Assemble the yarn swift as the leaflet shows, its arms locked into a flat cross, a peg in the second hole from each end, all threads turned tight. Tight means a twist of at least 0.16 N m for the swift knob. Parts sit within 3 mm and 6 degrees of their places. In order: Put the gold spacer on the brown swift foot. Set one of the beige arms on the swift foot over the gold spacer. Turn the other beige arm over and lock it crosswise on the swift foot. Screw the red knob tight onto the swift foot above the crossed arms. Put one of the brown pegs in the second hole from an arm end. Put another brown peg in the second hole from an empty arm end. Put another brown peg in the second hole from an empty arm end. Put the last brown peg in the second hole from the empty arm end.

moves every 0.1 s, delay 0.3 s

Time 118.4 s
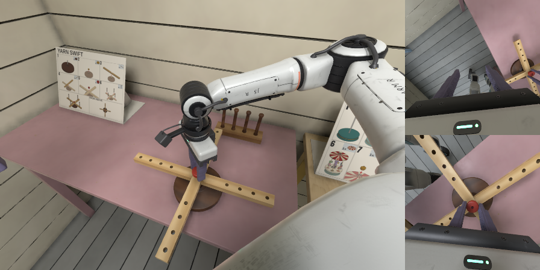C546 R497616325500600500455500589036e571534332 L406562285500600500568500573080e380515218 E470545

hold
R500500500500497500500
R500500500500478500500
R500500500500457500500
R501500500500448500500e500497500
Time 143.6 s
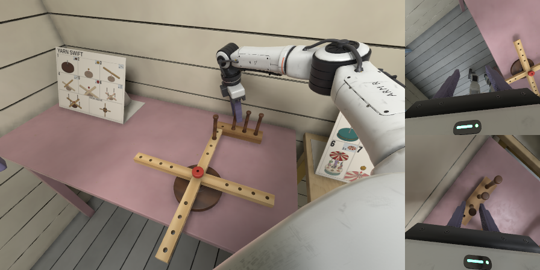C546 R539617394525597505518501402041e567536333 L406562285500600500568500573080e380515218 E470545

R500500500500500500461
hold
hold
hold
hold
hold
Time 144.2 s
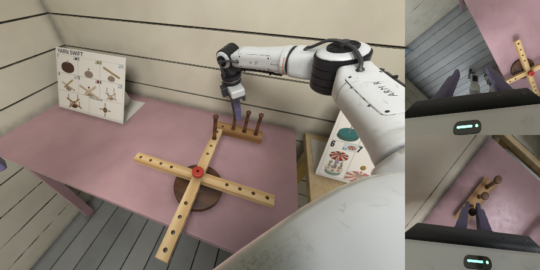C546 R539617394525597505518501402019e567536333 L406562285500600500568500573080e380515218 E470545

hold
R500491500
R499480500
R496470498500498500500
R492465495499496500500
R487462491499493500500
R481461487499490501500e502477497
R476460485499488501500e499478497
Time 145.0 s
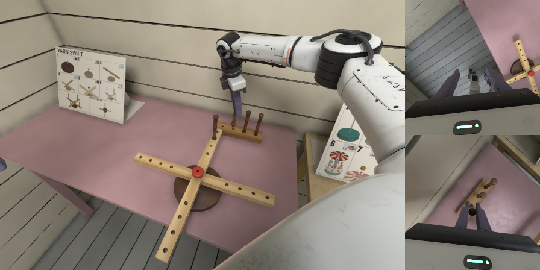C546 R537605393525597506521501402019e568531332 L406562285500600500568500573080e380515218 E470545

R472462483499487501500
R467469479499486501500
R464476477499485501500
R461482475499485500500
R458487474499486500500
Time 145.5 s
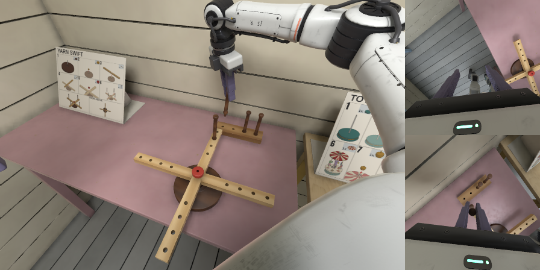C546 R523584384521597511543501410019e568520331 L406562285500600500568500573080e380515218 E470545

R457492473500487500500
R457497473500487501500
R457500473500487501500
R457502473500487500500
R456505473500486500500e471496497
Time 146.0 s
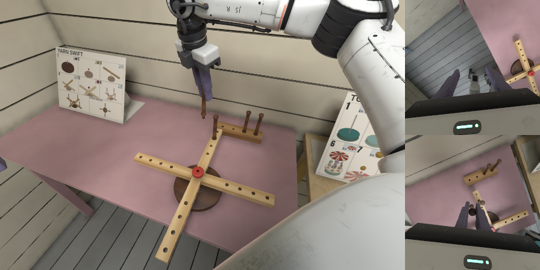C546 R499577370517597516566501425019e558516331 L406562285500600500568500573080e380515218 E470545

R457507473500486500500
R458511474501486500500
R460516475501486500500
R462523477501487500500
R466529480501487500500
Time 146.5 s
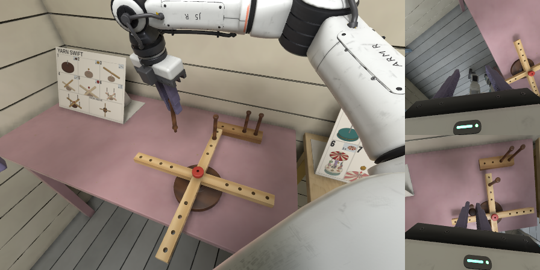C546 R475581355513597521584500445019e541516329 L406562285500600500568500573080e380515218 E470545

R473527483500489500500
R480521488500492500500
R490512494501496500500
R497503498
hold
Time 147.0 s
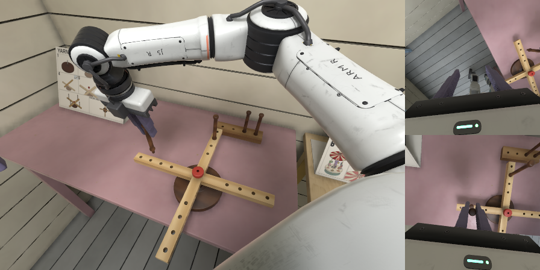C546 R459594344509597524594500465019e527522327 L406562285500600500568500573080e380515218 E470545

hold
R499503498499500500500
R498507496
R499508496
R500508499
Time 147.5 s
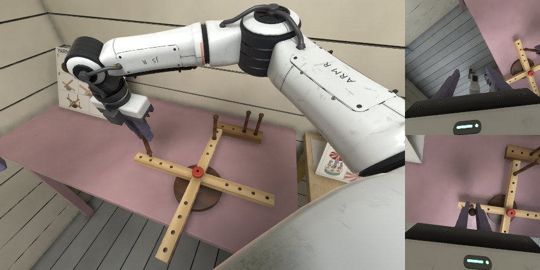C546 R458595343509597525594500466019e526523326 L406562285500600500568500573080e380515218 E470545

R500509500
R500509500
R500510500
R500511500
R500507500
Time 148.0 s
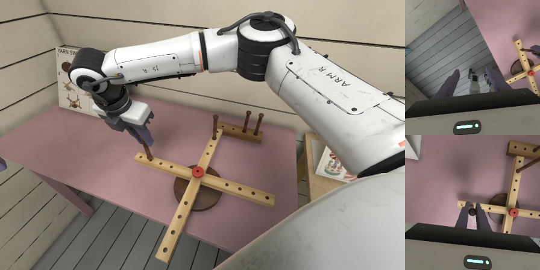C546 R457600342509597524594500466019e526525327 L406562285500600500568500573080e380515218 E470545

hold
R500500500
hold
R500500500500500500519
hold
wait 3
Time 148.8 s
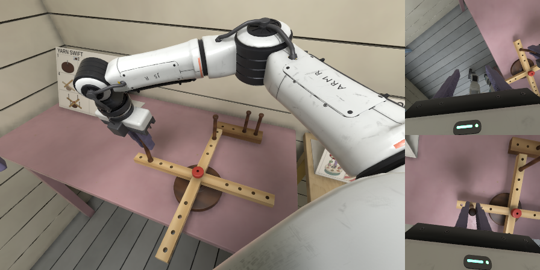C546 R457603342509597524594500466019e526527327 L406562285500600500568500573080e380515218 E470545

hold
R500498500
R499487499
R499473497500500500504
R499460496500501500500
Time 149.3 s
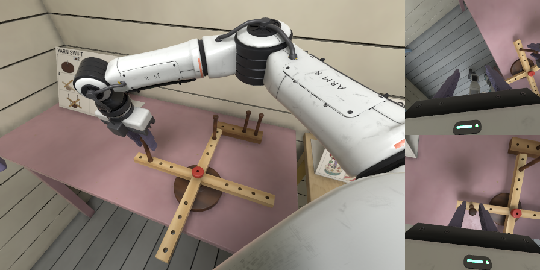C546 R457603342509597524594500466038e526526327 L406562285500600500568500573080e380515218 E470545

R502455497499504501500
R517464506499509501500
R534478517499514500500
R543490524498515500500
R546496526498515501500
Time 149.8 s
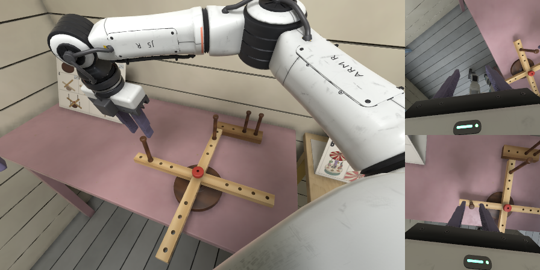C546 R460584342509597523591501459042e529517326 L406562286500600500568500573080e380515219 E470545

R547498525499514500500
R548499525499514500500e538497504
R548500525499514500500e537498502
R547500526500514499500
R547502526500514499500
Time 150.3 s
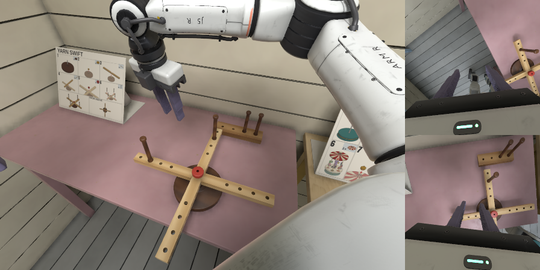C546 R485580356514598517576501435042e550516331 L406562285500600500568500573080e380515218 E470545

R547503526500514499500
R548505525500514499500
R547507525500514499500
R546510525500514499500
R546513525500514499500
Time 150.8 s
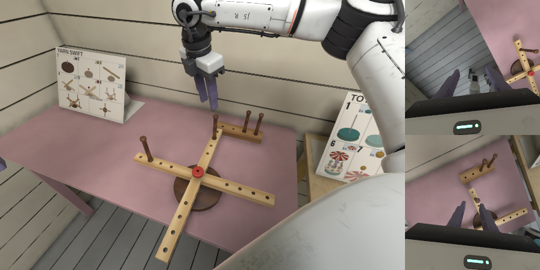C546 R512582370518598512556500417042e568518331 L406562285500600500568500573080e380515218 E470545

R544518524501514498500
R541523522501514498500
R537528520501513499500
R533529518501512499500
R525528513501508499500e502508501
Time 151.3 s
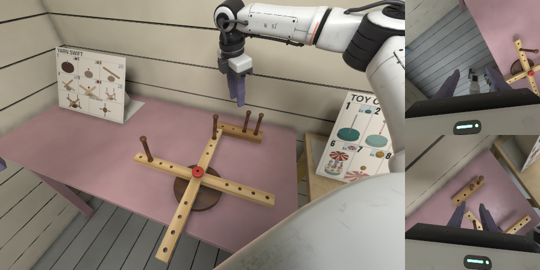C546 R537590384523597507531499405042e578524329 L406562285500600500568500573080e380515218 E470545

R515525507501504499500
R506515503
hold
hold
hold
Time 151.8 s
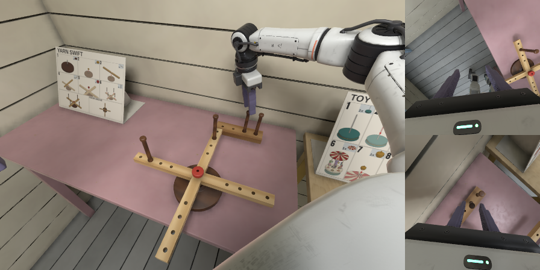C546 R549604390525597504518499402042e579529330 L406562285500600500568500573080e380515218 E470545

hold
R501508500
R502516500
R503520501
R503520501500501500500
R503519500
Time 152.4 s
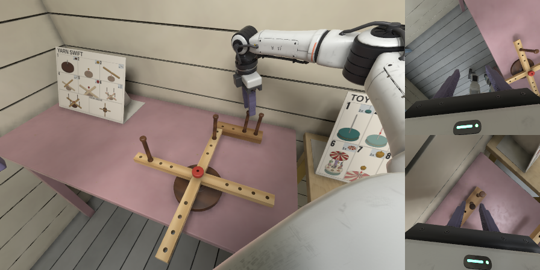C546 R549605390525597505518500402042e579529330 L406562285500600500568500573080e380515218 E470545

R502516500
R501509500
hold
R500500500
R500500500500500500460
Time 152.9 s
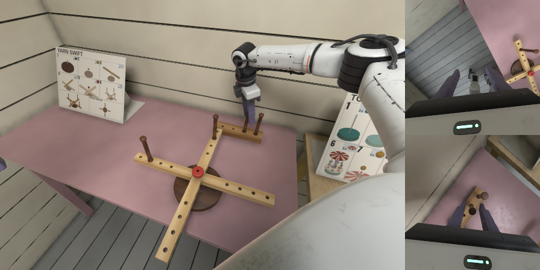C546 R550616390525597504517500402042e579534330 L406562285500600500568500573080e380515218 E470545

R500500500500500500460
R500500500500500500460
hold
hold
R500500500500500500480
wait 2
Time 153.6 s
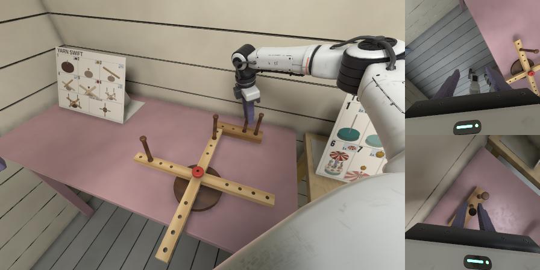C546 R550616390525597504517500402019e579534330 L406562285500600500568500573080e380515218 E470545

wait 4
R500490500
R499479499
R495473492
R490472482
R484473473
R480476467
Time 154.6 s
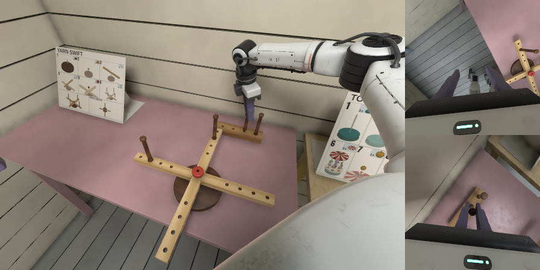C546 R550610389525597504518500402019e581531329 L406562285500600500568500573080e380515218 E470545

R478478463
R477478461
R476478460e498487499
R475478459
R474480457
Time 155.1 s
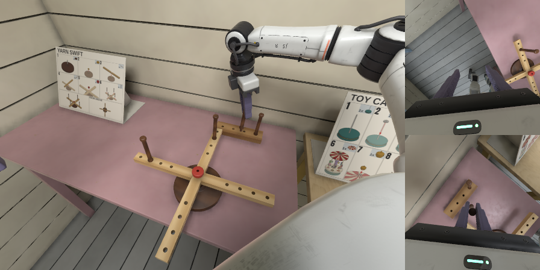C546 R540596373525597505518501402019e585525327 L406562285500600500568500573080e380515218 E470545

R473483456
R473486456
R472489455
R471493455
R472497454e474490504
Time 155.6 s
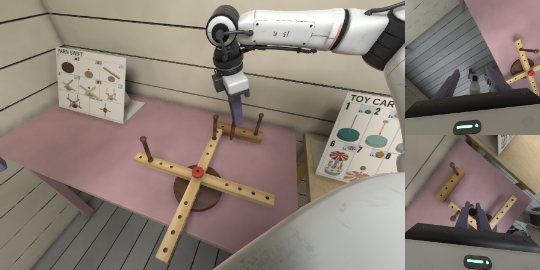C546 R526586349525597505518501402019e581520328 L406562285500600500568500573080e380515218 E470545

R472501454499501500500e471491504
R472504454e468494504
R472508454e464495503
R472511455e461496501
R472513456
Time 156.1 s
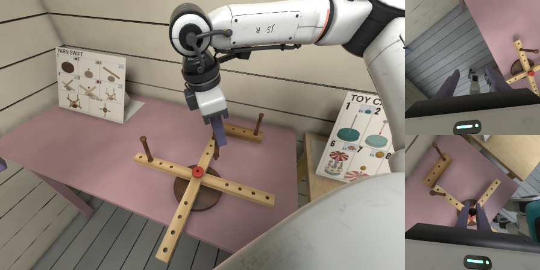C546 R510583324526596505517501401019e566515330 L406562285500600500568500573080e380515218 E470545

R473514456
R473515456
R474515457
R478512464
R483509472
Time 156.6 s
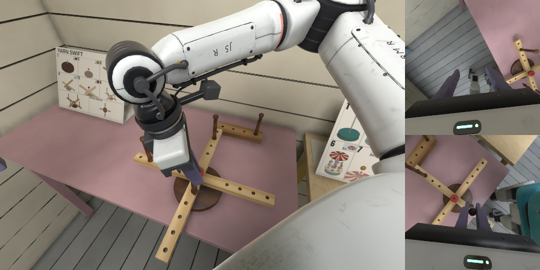C546 R495590300526596505517501401019e542514329 L406562285500600500568500573080e380515218 E470545

R491505485
R497501496
hold
hold
R497504499
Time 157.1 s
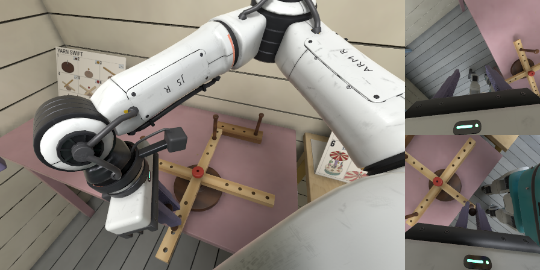C546 R486595285526597505517500401019e529516326 L406562285500600500568500573080e380515218 E470545

R495507498
R496508499
R499509500
R500509500
R500509500
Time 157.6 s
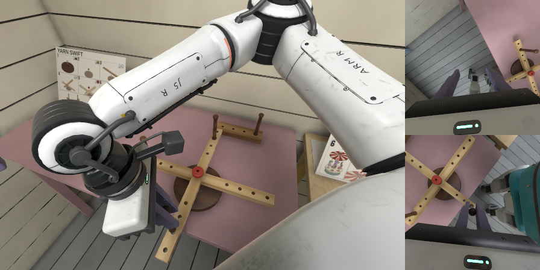C546 R485597284526597504517500401019e527518325 L406562285500600500568500573080e380515218 E470545

R500510500
R500511500
R500507500
hold
hold
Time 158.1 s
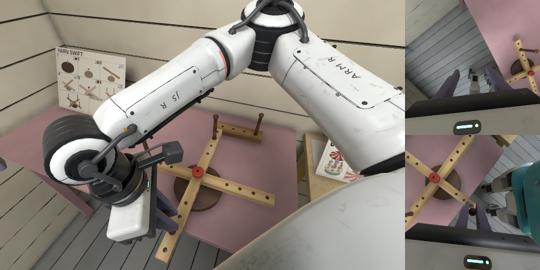C546 R485602284526597504517500401019e526521326 L406562285500600500568500573080e380515218 E470545

R500500500500500500519
hold
hold
hold
R500497500
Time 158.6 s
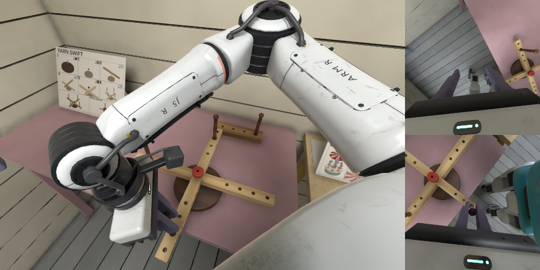C546 R485603284526597504517500401031e526521326 L406562285500600500568500573080e380515218 E470545

R498486500
R497474500500500500504
R500467504500501499500
R504467511
R516481524500502498500e525489506
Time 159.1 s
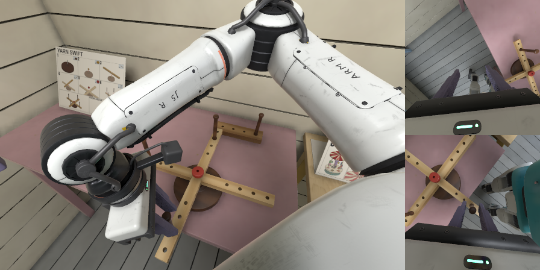C546 R484597284525597504517500401042e526518325 L406562285500600500568500573080e380515218 E470545

R528498537500503497500e537498511
R533505543500503496500
R533505544500503496500
R533505543500503497500
R533505543500503497500
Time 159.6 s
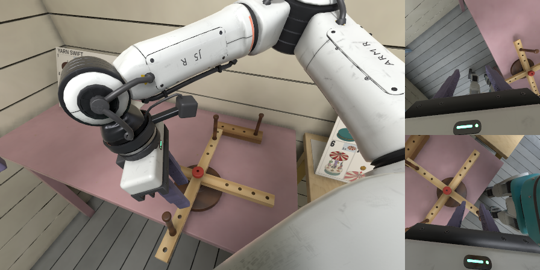C546 R494589299529596503512499401042e542514329 L406562285500600500568500573080e380515218 E470545

R533505544501503496500
R532505544501503496500
R533505543501503496500e528503498
R533505543501503496500
R533504543501502497500
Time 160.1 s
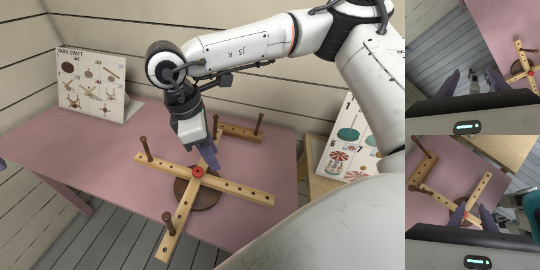C546 R513592324535594500506498400042e563519331 L406562285500600500568500573080e380515218 E470545

R532504543501502497500
R532505544501503496500
R533505544501503496500
R532505544501503496500
R532505544501503496500e503501499
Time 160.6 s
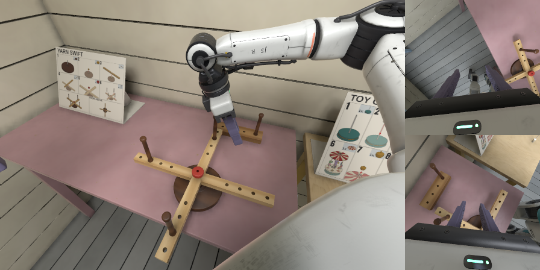C546 R531595348541591498500498400042e575522330 L406562285500600500568500573080e380515218 E470545

R532504544501502497500
R531504544502502497500
R530506542502502496500
R528508538502502497500
R522512528502501498500
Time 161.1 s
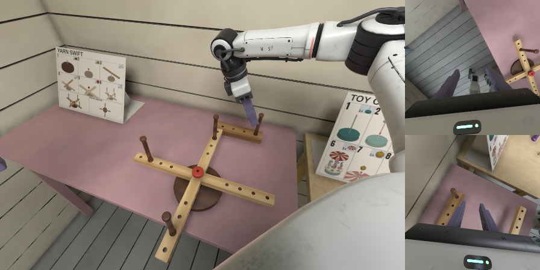C546 R550597372547588496494498400042e577525330 L406562285500600500568500573080e380515218 E470545

R516515518501500498500
R507510509501500499500
R501504503
hold
hold
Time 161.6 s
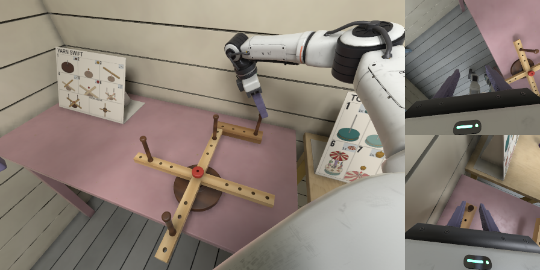C546 R561603385550586495492499400042e573529331 L406562285500600500568500573080e380515218 E470545

R502507500
R504515500
R505519500
R505519500
R505518499
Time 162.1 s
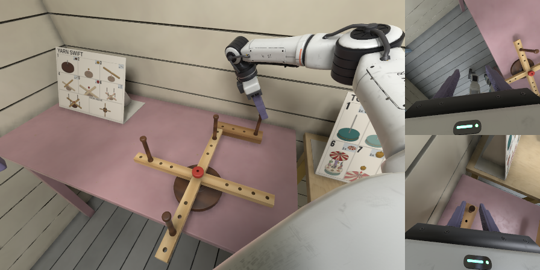C546 R562607385550586496492500400042e574530331 L406562285500600500568500573080e380515218 E470545

R504515500
R502509500
hold
hold
R500499500501500500460
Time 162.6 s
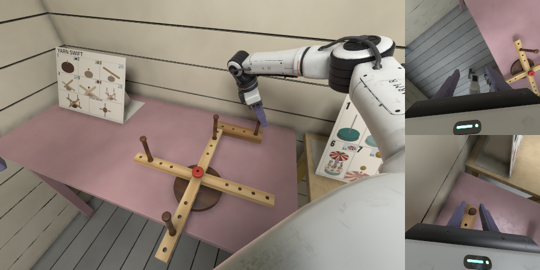C546 R565615385550586496492500400042e574534331 L406562285500600500568500573080e380515218 E470545

R500500500501500500460
R500500500500500500460
hold
R500500500500500500465
hold
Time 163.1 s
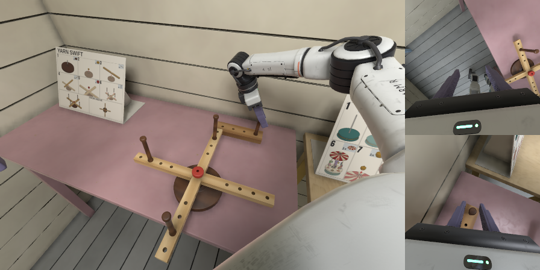C546 R564615385550586496492501400042e575534331 L406562285500600500568500573080e380515218 E470545

hold
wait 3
R500490500
R500480498
R497475490500503501500
R494474479500506501500
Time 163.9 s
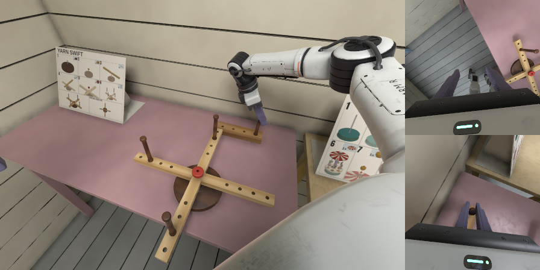C546 R565614385550586496492501400018e575533331 L406562285500600500568500573080e380515218 E470545

R491478467500509502500
R489483457500513502500e517488493
R488485452499515501500
R487486450499515501500
R486489449499515501500
